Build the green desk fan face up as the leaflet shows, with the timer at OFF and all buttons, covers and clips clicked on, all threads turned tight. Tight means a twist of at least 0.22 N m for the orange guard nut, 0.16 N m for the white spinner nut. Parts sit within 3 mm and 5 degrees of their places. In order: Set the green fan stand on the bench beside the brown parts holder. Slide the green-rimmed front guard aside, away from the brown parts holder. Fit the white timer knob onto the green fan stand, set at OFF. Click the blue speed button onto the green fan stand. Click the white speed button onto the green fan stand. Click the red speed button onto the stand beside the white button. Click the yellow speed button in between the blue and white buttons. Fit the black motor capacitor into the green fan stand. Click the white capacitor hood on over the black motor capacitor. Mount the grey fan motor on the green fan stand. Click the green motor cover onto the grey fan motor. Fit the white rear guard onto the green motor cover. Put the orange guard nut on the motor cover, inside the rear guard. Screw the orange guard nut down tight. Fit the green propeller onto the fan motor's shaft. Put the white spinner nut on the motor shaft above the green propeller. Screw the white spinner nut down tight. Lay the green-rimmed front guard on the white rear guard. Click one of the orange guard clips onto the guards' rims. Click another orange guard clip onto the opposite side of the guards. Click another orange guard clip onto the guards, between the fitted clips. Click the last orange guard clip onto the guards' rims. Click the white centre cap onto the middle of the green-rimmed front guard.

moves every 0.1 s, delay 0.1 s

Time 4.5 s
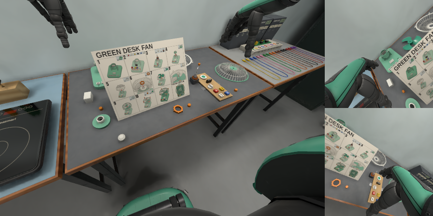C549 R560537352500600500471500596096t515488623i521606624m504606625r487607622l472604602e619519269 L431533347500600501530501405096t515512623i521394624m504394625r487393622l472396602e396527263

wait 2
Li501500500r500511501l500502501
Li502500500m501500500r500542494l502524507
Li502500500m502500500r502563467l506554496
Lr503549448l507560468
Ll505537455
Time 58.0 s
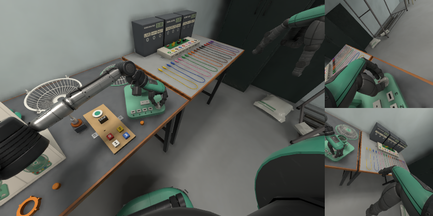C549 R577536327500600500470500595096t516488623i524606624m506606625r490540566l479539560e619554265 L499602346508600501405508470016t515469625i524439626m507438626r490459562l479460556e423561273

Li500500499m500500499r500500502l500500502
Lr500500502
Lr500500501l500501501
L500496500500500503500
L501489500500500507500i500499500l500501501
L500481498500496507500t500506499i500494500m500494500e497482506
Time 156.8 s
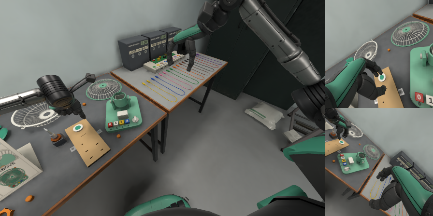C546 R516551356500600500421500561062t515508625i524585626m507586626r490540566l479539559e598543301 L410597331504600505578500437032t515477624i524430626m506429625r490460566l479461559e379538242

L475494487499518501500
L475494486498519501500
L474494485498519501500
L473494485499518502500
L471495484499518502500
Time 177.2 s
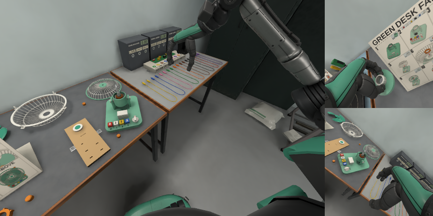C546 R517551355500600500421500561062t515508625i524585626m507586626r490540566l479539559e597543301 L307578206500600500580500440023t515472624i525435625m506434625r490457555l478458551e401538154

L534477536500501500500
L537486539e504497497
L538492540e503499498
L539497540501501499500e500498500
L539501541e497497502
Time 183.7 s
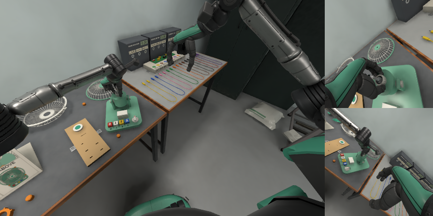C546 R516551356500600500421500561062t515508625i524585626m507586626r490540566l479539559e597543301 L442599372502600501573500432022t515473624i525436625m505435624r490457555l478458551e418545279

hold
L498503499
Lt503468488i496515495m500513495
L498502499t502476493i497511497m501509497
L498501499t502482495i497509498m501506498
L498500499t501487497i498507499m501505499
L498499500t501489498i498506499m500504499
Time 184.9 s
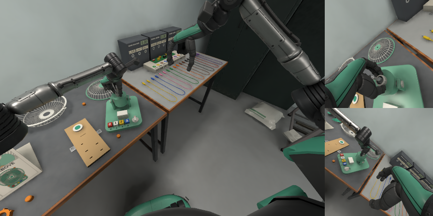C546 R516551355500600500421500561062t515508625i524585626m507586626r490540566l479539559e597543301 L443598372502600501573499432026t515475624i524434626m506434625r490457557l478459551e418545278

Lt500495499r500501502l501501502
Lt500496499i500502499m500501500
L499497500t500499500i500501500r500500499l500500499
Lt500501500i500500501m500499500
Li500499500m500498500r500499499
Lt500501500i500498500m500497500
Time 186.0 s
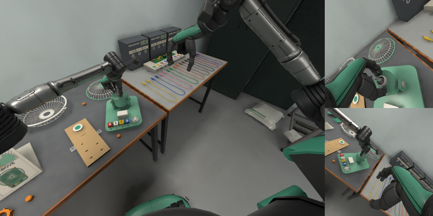C546 R516551356500600500421500561062t515508625i524585626m507586626r490540566l479539559e597543301 L442597372501600501573500432043t515483624i524424625m506425625r490459560l478460555e418545279

Lr500502504l501502503
Lr500500502
L501497499r500500502l501500502
L501484499r500500502
L500469500500500501500r500500502
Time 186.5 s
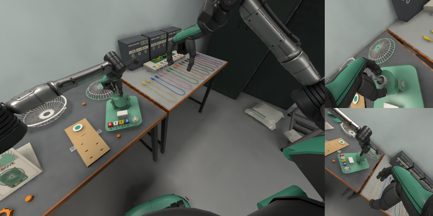C546 R516551356500600500421500561062t515508625i524585626m507586626r490540566l479539559e597543301 L443597372501600501573499432044t515483625i523423625m506424625r490460564l479462558e418545279

L500461501499500501500l500499501e501480502
L498462499499500501500t500497500i500503500m500502501e500478503
L485473495t500495500i500505500m500504501e488487496
L469486491500499501500t500498500i500501500m500501500e477495490
L457498487499498500500t500496499i500501499m500502499r500499499l500500499e470501484
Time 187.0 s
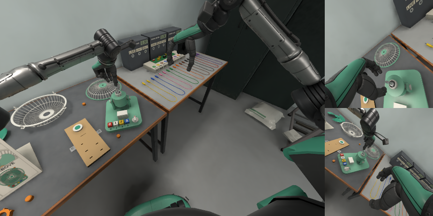C546 R516551356500600500421500561062t515508625i524585626m507586626r490540566l479539559e597543301 L436580370499600500573501432037t515479625i523427625m506427626r490460566l479461559e413536277

L452506485500497500500t500498500i500501500m500502500r500499500l500500501e468503482
L450511485500496500500t500498500i500502500m500503500r500500499l500500499
L451512485500496500500r500500498
L451513485500496500500r500500501l501500500
L451514485500497500500t499501500m500499500l500500501
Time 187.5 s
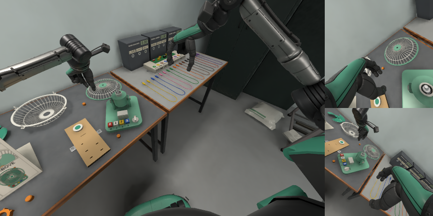C546 R517551356500600500421500561062t515508625i524585626m507586626r490540566l479539559e598543301 L414584363500600500577500436033t516477624i523428625m506429625r490460564l479461558e401538269

L451515485500496500500m500499500l500500501e479504479
L452515485500496500500e481502480
L452515485500496500500
L452516485500496500500
L452516486500496500500
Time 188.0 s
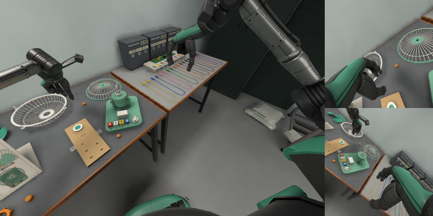C546 R517551356500600500421500561062t515508625i524585626m507586626r490540566l479539559e598543301 L388592355500600500581500442034t515478624i523428625m506428625r490460566l478461559e390541258

L452518486500496500500
L453518486500497500500
L455521485500497500500e492503487
L460523487500497501500
L468525490
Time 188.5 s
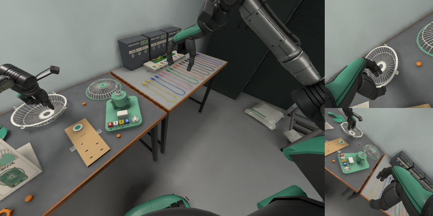C546 R517551356500600500421500561062t515508625i524585626m507586626r490540566l479539559e598543301 L362603348500600500585500447034t515478624i523428625m506428625r490460566l478461559e384545249

L482523494500499500500
L494516498
L501508500
L501502500
hold
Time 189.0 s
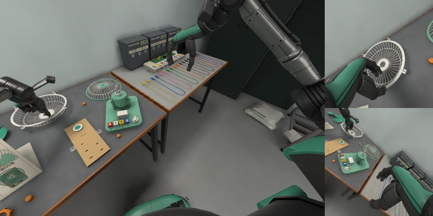C546 R517551356500600500421500561062t515508625i524585626m507586626r490540566l479539559e598543301 L358611346500600500586500448034t515478624i523428625m506428625r490460566l478461559e384547249

hold
L505501499500499500500
L510503498500498500500
L509508498
L503512499
L500515500
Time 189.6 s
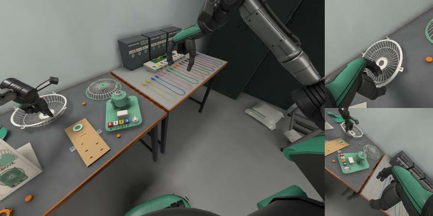C546 R516551356500600500421500561062t515508625i524585626m507586626r490540566l479539559e597543301 L360612346500600500586500450034t515478624i523428625m506428625r490460566l478461559e384548248

L499515500
L499515501
L497514502
L496514503
L495513502
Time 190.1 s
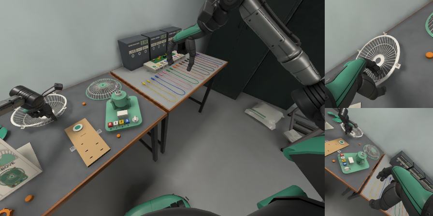C546 R516551356500600500421500561062t515508625i524585626m507586626r490540566l479539559e598543301 L360620346500600500586500450034t515478624i523428625m506428625r490460566l478461559e386552250

L497509501
hold
hold
Lt500497500i500502500m500503500
Lt500495500i500504500m500505500
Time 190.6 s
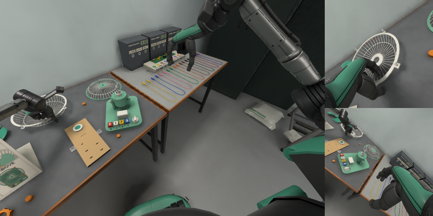C546 R517551356500600500421500561062t515508625i524585626m507586626r490540566l479539559e597543301 L358624347500600500586500450033t515477624i523429625m506429625r490460566l478461559e388553252

Lt500495500i500504500m500505500
Lt500495500i500504500m500505500
Lt500495500i500504500m500505500
Lt500496500i500504500m500505500
Lt500496500i500505500m500505500
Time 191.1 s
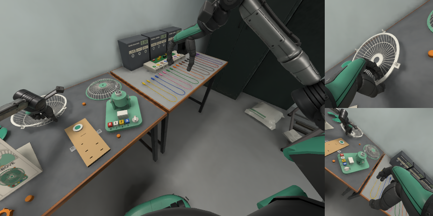C546 R517551356500600500421500561062t515508625i524585626m507586626r490540566l479539559e598543301 L358624347500600500586500450019t515470624i523435625m506437625r490460566l478461559e388553252

Lt500495500i500505500m500505500
Lt500495500i500505500m500505500
Lt500501500i500505500m500501500
Li500505500
Lt501488496i499504498m499506497r500500499
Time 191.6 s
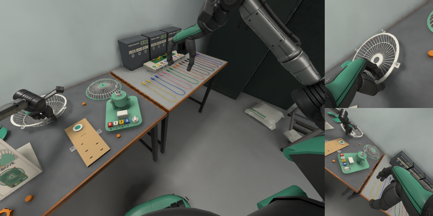C546 R516551356500600500421500561062t515508625i524585626m507586626r490540566l479539559e597543301 L358624347500600500586500450013t515469625i524441626m507440626r490460566l478461559e387553252

Lt503468487i498511495m499514493r500500497l501500498
Lt506455475i496519490m498521488
L500500500t507456474i496522489m498525485r500500497l501500497
L500498499t506461477i498523489m497527484r500500497
L501496498t505464480r500500497l500500498
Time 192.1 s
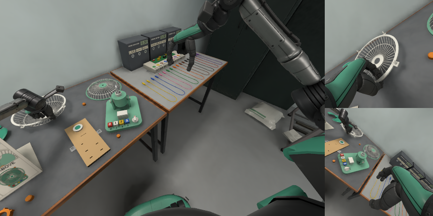C546 R516551356500600500421500561062t515508625i524585626m507586626r490540566l479539559e597543302 L358622348497600502586503450001t516458621i522443624m507441625r490460562l479461556e387553251

L501490499r500500497l500500498
L501484499e497490500
L499478500t504467481i497522489r500499497l500499498e497487501
L496473501498500497500
L495470503r500499498l500499498
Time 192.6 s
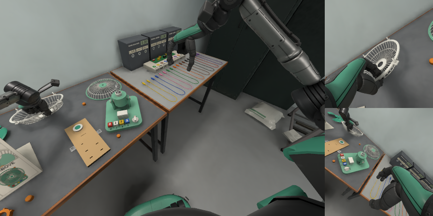C546 R517551355500600500421500561062t515508625i524585626m507586626r490540566l479539559e597543301 L357611347498600501586502450000t516456621i522445624m507445624r490459558l479460553e385548250

L494468504
L492467505t504468480m498521486r499499498l500499498
L491468505
L490469506
L490470506
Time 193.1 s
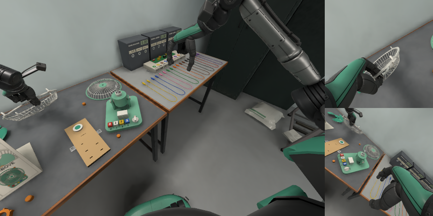C546 R517551355500600500421500561062t515508625i524585626m507586626r490540566l479539559e597543301 L353595350500600500586500450000t516454621i522445624m506446624r490458556l478459551e385542252

L490472506t503470482i497521489r500499500
L491475505
L495485503
Lt503472483
hold
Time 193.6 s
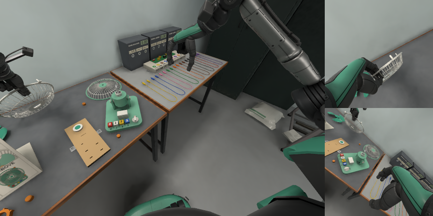C546 R516551355500600500421500561062t515508625i524585626m507586626r490540566l479539559e597543301 L350586352500600500586500450000t516454620i523445624m506446624r490457556l478459551e387539255

hold
R484500506500504500500 L516497499502501503500e494497492
R466500514500508500500 L533494499503503505500e490497485
R453499519500513500500 L546491498504505508500t502472484i496522488m499521485e489497483
R448500521500516500500 L551492498505506509500
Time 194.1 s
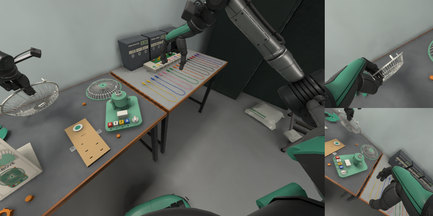C546 R508551359500600500425500567062t515508625i524585626m507586626r490540566l479539559e592543305 L358584352495600503585506447000t516454620i523445624m506446624r490457556l478459551e385538252

R445499522501518500500 L555490498507507510500
R445499521501519500500 L555491497508508510500
R446499521501519500500 L555490497508509511500
R447499521501517500500 L555491497509509511500t501473485m499522485e501500501
R453500519501514501500 L555491497510509511500e503500505
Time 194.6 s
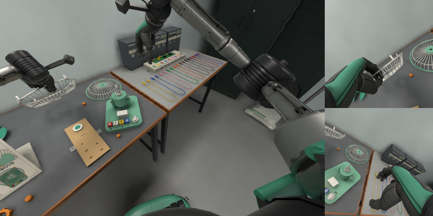C546 R480551371501600499450501587062t515508625i524585626m507586626r490540566l479539559e564540317 L386579351478596518574528439000t516454621i523445624m506446624r490457556l478459551e382539247

R462500515501510501500 L554491497510509511500e505502508
R478500508501506500500 L555492497510509511500e507504511
R492498503 L555492497511509511500e509504514
L555493497512509510500e511505516
L555493497512509510500e513506518
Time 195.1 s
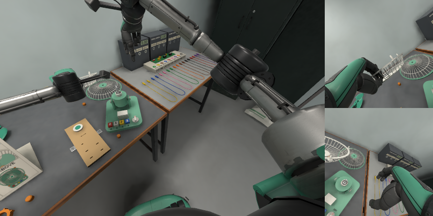C546 R467551376501600500462500592062t515508625i524585626m507586626r490540566l479539559e547535318 L414575351465585540555553436000t516454621i523445624m506446624r490457556l478459551e385540252

L554493497511509509500e517505521
L553496497511508508500e520506523
L553496497511508507500e523506524
L553498498510507507500e526507524
L548503498509506506500t500474485i496522487m499522484e527509522
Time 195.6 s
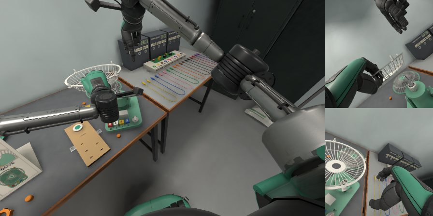C546 R467551376501600500462500592062t515508625i524585626m507586626r490540566l479539559e547536318 L442572350461569561537572442000t516454621i523445624m506446624r490457556l478459551e394543263

L540509498507505504500e526509519
L524512498504503502500
L509510500
hold
L499501499
